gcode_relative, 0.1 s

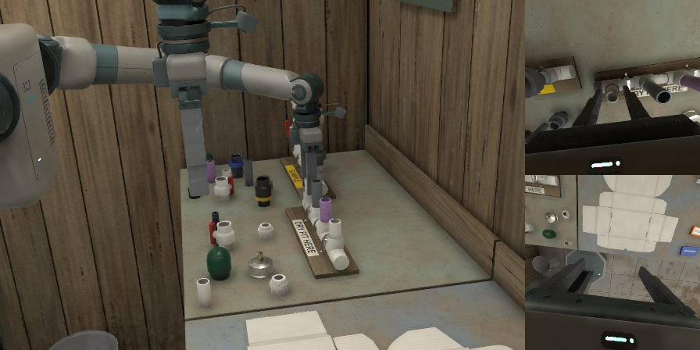R 418 -314 396, 0 0 -100, 0 -100 0, 128. L 685 323 90, 0 0 -100, 4 -100 0, 50. Base. Camera 440 -1114 682, 8 93 -36, 99 -11 -6

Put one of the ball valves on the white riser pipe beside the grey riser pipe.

T1 G91 G1 X-0.5 Y-0.1 Z0.2
T2 G91 G1 X-0.3 Y0.8 Z2.1
